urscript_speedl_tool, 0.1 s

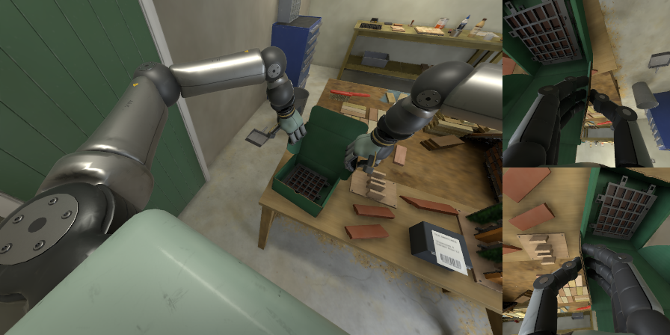R 351 434 373, 6 97 25, -92 -4 39, 0, tips 0 -12 144, 23 2 145, 0 4 146, -23 6 146. L 170 444 519, 38 90 21, -54 3 84, 0, tips 0 10 145, 23 -5 145, 0 -6 146, -23 -7 146. Base. Camera 670, 0 78 63, 100 0 0

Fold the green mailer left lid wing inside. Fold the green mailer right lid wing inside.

speedl(in_tool([0.049, 0.043, 0.022, -0.04, -0.38, 0.58]), a=5) # right
rq_move(255) # right
set_thumb([0.000, 0.000, 0.000]) # right
set_index([0.000, 0.000, 0.000]) # right
set_middle([0.000, 0.000, 0.000]) # right
set_ring([0.000, 0.000, 0.000]) # right
speedl(in_tool([0.052, -0.041, 0.009, -0.17, -0.34, -0.56]), a=5) # left
rq_move(255) # left
set_thumb([0.000, 0.000, 0.000]) # left
set_index([0.000, 0.000, 0.000]) # left
set_middle([0.000, 0.000, 0.000]) # left
set_ring([0.000, 0.000, 0.000]) # left
set_base([0.000, 0.000, 0.00])
